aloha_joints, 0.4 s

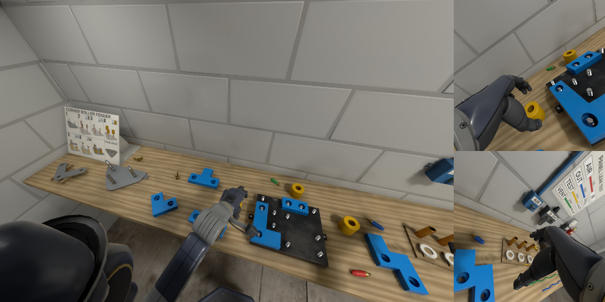R joints 104 42 -66 106 31 -63 7, 410 -567 201, 23 -25 -94, 82 -46 32, 96, tips 15 -12 123, 21 106 124, 4 106 125, -13 107 122, -28 104 102. L joints 10 -12 -35 123 -16 -59 18, 419 57 122, 28 -15 -95, -95 8 -30, 68, tips 15 -5 124, 24 -89 126, 6 -89 125, -10 -40 66, -21 -39 59. Torso joints 667. Base. Head 17 42. Camera 112 22 685, 71 21 -67, 29 -96 0
[0.177, -0.205, -0.602, 2.146, -0.276, -1.026, 0.323, 0.71, 0.015, -0.005, 0.124, 0.024, -0.089, 0.126, 0.006, -0.089, 0.125, -0.010, -0.040, 0.066, -0.021, -0.039, 0.059, 1.823, 0.736, -1.155, 1.849, 0.541, -1.095, 0.123, 1.00, 0.015, -0.012, 0.123, 0.021, 0.106, 0.124, 0.004, 0.106, 0.125, -0.013, 0.107, 0.122, -0.028, 0.104, 0.102, 0.667, 0.000, 0.000, 0.000, 0.289, 0.728]

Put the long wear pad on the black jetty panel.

[0.250, -0.263, -0.347, 2.285, 0.011, -1.265, -0.073, 0.72, 0.015, -0.005, 0.124, 0.024, -0.089, 0.126, 0.006, -0.089, 0.126, -0.010, -0.041, 0.065, -0.021, -0.040, 0.059, 1.822, 0.736, -1.155, 1.848, 0.540, -1.095, 0.123, 1.00, 0.015, -0.012, 0.123, 0.021, 0.106, 0.124, 0.004, 0.106, 0.125, -0.013, 0.107, 0.122, -0.028, 0.104, 0.102, 0.667, 0.000, 0.000, 0.000, 0.289, 0.728]
